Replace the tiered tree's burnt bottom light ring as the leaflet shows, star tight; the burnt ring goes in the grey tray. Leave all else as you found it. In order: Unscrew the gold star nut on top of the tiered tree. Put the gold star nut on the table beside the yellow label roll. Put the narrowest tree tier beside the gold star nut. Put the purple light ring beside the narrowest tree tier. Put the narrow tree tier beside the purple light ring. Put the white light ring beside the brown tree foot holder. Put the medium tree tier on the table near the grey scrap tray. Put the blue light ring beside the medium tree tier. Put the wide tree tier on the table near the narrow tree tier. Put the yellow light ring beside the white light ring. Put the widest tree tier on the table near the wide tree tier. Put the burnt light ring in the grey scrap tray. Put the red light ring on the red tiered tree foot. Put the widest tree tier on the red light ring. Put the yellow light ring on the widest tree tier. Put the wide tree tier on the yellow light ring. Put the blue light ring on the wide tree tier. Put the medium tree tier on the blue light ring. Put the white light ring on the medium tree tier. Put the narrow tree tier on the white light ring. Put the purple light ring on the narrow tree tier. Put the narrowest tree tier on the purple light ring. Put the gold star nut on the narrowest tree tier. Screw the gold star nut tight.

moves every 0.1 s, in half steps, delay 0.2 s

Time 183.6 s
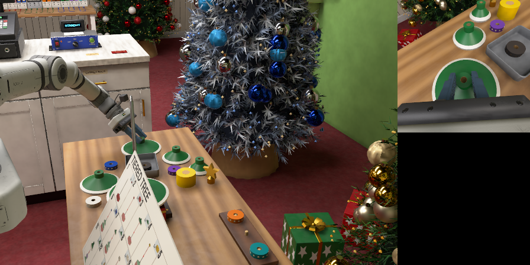C524 R451665599572564473465500406029e392582536

R500430496
R502406487
R505396469500502500500
R507400449
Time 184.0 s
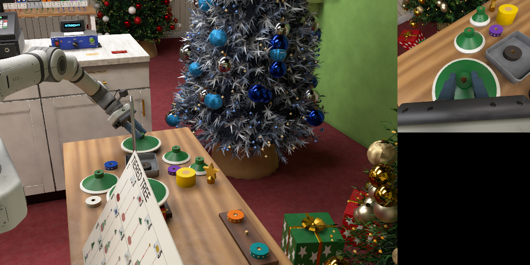C524 R451659599572564473465500406029e392573536

R508404435498504501500
R508408428
R509412425500504500500
R509414422500504500500
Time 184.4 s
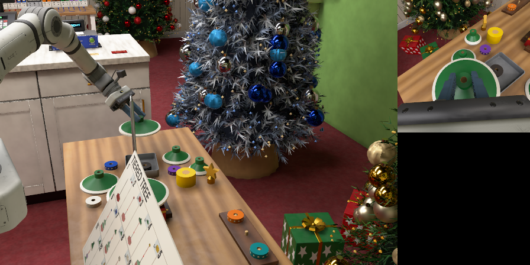C524 R452636587571564473464500407029e394538531

R511414421500504500500
R511414421499504498500
R509414422497504499500
R509414422498504501500
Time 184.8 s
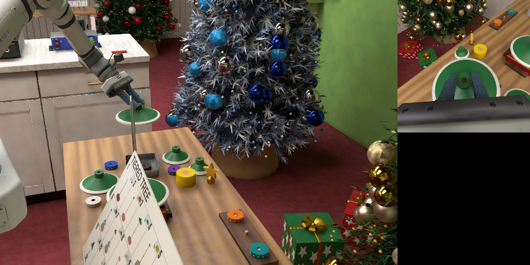C524 R453620573571565472463501407029e394521523

R509414422500504500500
R511414421500504500500
R511414421499504498500
R510414424499504498500
